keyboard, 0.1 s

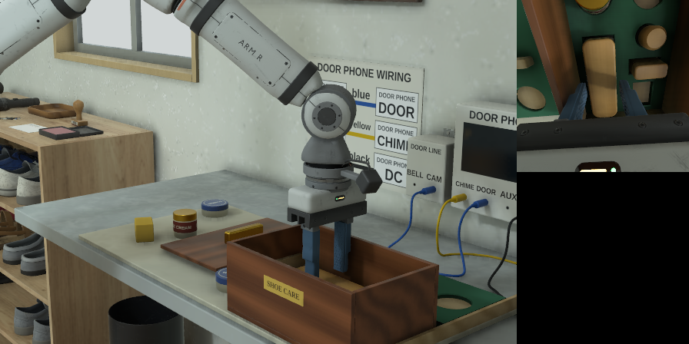R 97 405 1098, 0 100 -1, -78 0 -62, 45. Base. Camera 479, 0 24 97, 100 0 0

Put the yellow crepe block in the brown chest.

> a1 r22 w1
